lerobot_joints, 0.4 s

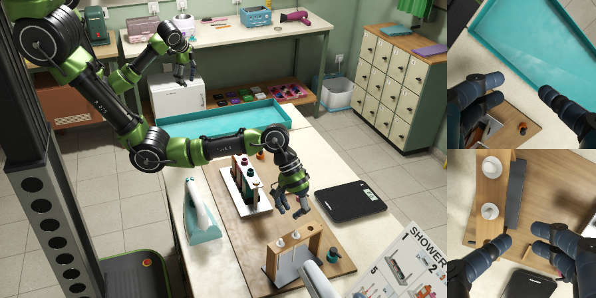R joints 20 24 80 -26 -74 -138, 613 -466 210, -1 1 -100, -47 88 1, 20, tips 0 -19 145, 12 18 146, -12 18 146. L joints 2 1 128 -22 -94 -153, 474 279 302, 1 0 -100, 78 62 1, 36, tips 0 27 145, 12 -26 147, -12 -26 147. Torso joints 833. Base. Camera 236 -1160 1006, 21 78 -59, 96 -28 -3
{"right_j1.pos": 20.2, "right_j2.pos": 24.4, "right_j3.pos": 79.6, "right_j4.pos": -26.2, "right_j5.pos": -74.0, "right_j6.pos": -137.9, "right_grip.pos": 16, "right_thumb_x.pos": 0.0, "right_thumb_y.pos": -19.0, "right_thumb_z.pos": 145.2, "right_index_x.pos": 11.5, "right_index_y.pos": 18.2, "right_index_z.pos": 146.2, "right_middle_x.pos": -11.5, "right_middle_y.pos": 18.1, "right_middle_z.pos": 146.2, "left_j1.pos": 2.4, "left_j2.pos": 0.9, "left_j3.pos": 127.8, "left_j4.pos": -22.3, "left_j5.pos": -93.8, "left_j6.pos": -152.6, "left_grip.pos": 28, "left_thumb_x.pos": 0.0, "left_thumb_y.pos": 26.7, "left_thumb_z.pos": 145.4, "left_index_x.pos": 11.5, "left_index_y.pos": -26.4, "left_index_z.pos": 146.5, "left_middle_x.pos": -11.5, "left_middle_y.pos": -26.0, "left_middle_z.pos": 146.7, "t1.pos": 833.0, "forward.pos": 0.0, "left.pos": 0.0, "turn_left.pos": 0.0}

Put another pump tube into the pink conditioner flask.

{"right_j1.pos": 24.7, "right_j2.pos": 28.3, "right_j3.pos": 71.9, "right_j4.pos": -26.9, "right_j5.pos": -69.8, "right_j6.pos": -136.3, "right_grip.pos": 16, "right_thumb_x.pos": 0.0, "right_thumb_y.pos": -18.5, "right_thumb_z.pos": 145.3, "right_index_x.pos": 11.5, "right_index_y.pos": 18.0, "right_index_z.pos": 146.2, "right_middle_x.pos": -11.5, "right_middle_y.pos": 17.9, "right_middle_z.pos": 146.2, "left_j1.pos": 2.5, "left_j2.pos": 0.9, "left_j3.pos": 127.9, "left_j4.pos": -22.2, "left_j5.pos": -93.8, "left_j6.pos": -152.6, "left_grip.pos": 28, "left_thumb_x.pos": 0.0, "left_thumb_y.pos": 26.6, "left_thumb_z.pos": 145.5, "left_index_x.pos": 11.5, "left_index_y.pos": -26.1, "left_index_z.pos": 146.5, "left_middle_x.pos": -11.5, "left_middle_y.pos": -25.9, "left_middle_z.pos": 146.7, "t1.pos": 833.0, "forward.pos": 0.0, "left.pos": 0.0, "turn_left.pos": 0.0}
